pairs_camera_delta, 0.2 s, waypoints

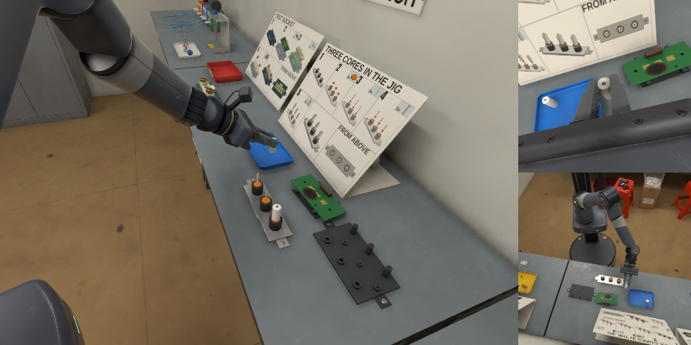R 29 -82 700, 78 24 58, 34 61 -71, 17. Base. Camera 516, 3 -76 -64

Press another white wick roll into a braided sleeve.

position x=-6 y=+30 z=-39 rotation rx=-0.1 ry=+0.1 rz=+0.1 grip=-6 | base forward=+0 left=+0 turn_left=+0.0
